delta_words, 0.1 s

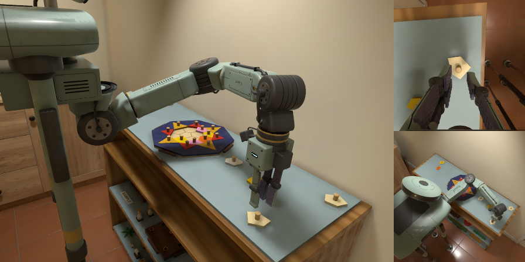R 164 374 483, 0 100 0, -85 0 -52, 26. Base. Camera 457, 2 41 91, 100 -5 0

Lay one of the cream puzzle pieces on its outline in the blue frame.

R left 1 down 21 away 2 B500500500
